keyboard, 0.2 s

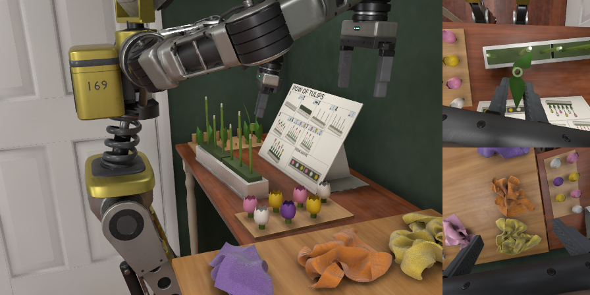R 265 154 837, -8 100 -3, -29 0 96, 110. L 103 304 1279, -24 97 -2, -9 0 100, 23. Base. Camera 546, -1 31 95, 100 4 0

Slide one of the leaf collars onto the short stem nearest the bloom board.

L> a8 r9 s31 e7 x23
